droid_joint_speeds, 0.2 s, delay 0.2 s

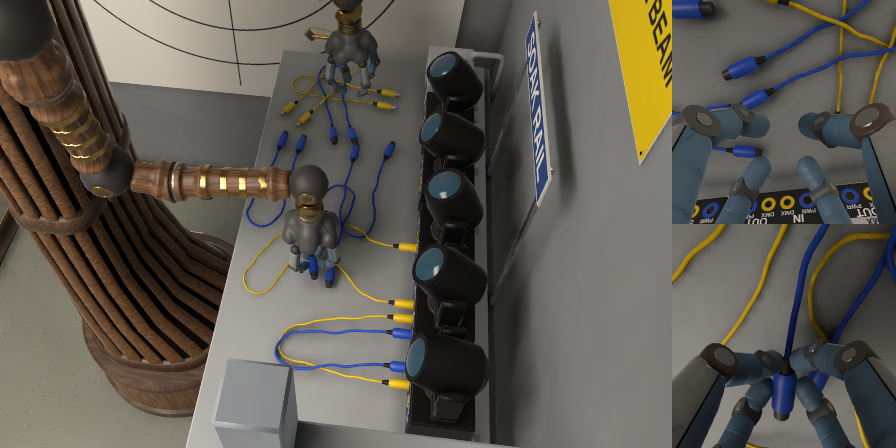R joints 61 -11 -64 100 -10 -94 30, 499 -139 52, 1 0 -100, 88 -47 1, 20, tips 0 -14 178, 19 2 178, 2 26 178, -24 -2 177. L joints 87 39 -105 109 37 -91 -29, 545 353 158, 9 -2 -100, -58 82 -7, 43, tips 0 32 179, 31 0 178, 0 -31 178, -31 0 179. Torso joints 655. Base. Camera 632 -955 1391, -5 57 -82, 99 12 2

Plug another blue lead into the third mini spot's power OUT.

[-0.23, 0.73, -0.28, -0.01, 0.77, -0.03, -0.71, 0.97, 0.000, 0.000, 0.000, 0.000, 0.000, 0.000, 0.000, 0.000, 0.000, 0.000, 0.000, 0.000, 0.01, 0.00, 0.00, 0.00, 0.00, 0.00, 0.00, 0.78, 0.000, 0.000, 0.000, 0.000, 0.000, 0.000, 0.000, 0.000, 0.000, 0.000, 0.000, 0.000, 0.000, 0.000, 0.000, 0.00]
